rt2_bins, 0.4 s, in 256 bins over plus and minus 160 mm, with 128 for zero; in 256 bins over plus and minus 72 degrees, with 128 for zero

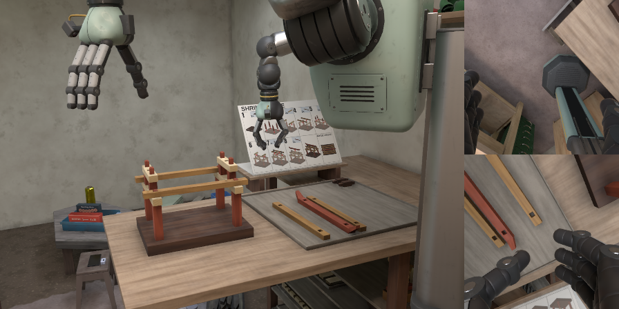R 448 -407 244, -1 -2 -100, 92 40 -2, 26, tips 0 -22 144, 23 22 146, 0 22 146, -23 21 146. L 429 315 485, 0 0 -100, 0 -100 0, 126, tips 0 76 145, 23 -74 147, 0 -74 147, -23 -74 147. Base. Camera -117 880 559, 47 -85 -24, -88 -48 -3

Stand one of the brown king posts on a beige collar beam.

0 104 77 84 125 129 100 197 128 127 128 128 129 129 128 129 129 128 129 129 128 128 128 128 128 128 0 128 128 128 128 128 128 128 128 128 128 128 128 128 128 128
